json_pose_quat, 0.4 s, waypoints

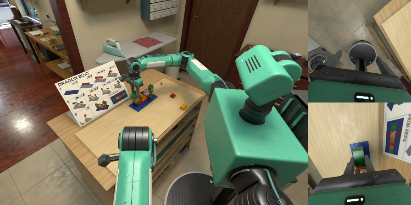R 548 -438 137, 0 1 -100, 84 -55 0, 31. L 412 177 253, 0 0 -100, 10 -99 0, 110. Base. Camera 354 414 792, 6 -76 -65, -99 -10 3
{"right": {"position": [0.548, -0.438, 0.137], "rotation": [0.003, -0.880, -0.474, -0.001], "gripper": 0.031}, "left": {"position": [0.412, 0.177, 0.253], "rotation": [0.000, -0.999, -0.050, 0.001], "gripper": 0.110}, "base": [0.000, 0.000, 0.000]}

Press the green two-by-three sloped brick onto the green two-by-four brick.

{"right": {"position": [0.545, -0.442, 0.124], "rotation": [0.002, -0.881, -0.474, 0.001], "gripper": 0.020}}
